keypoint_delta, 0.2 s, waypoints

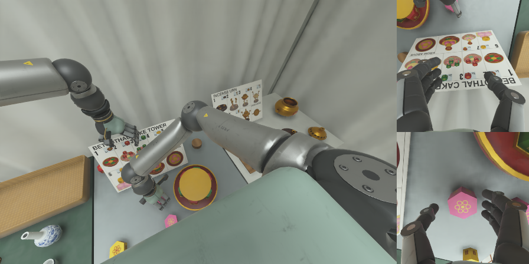R -208 744 153, -1 100 1, 81 1 -58, 85, tips 0 -57 146, 23 44 147, 0 45 147, -23 45 147. L -320 476 316, -1 100 0, -97 -1 -26, 84, tips 0 51 145, 23 -50 147, 0 -50 147, -23 -49 147. Base. Camera 788, 0 79 61, 100 0 0

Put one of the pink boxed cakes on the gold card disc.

R500510500515500488484499510t500510499i500488500m500488500r500488500 L500500500496500499505500501t500501500i500500500m500500500r500500500 B500500500
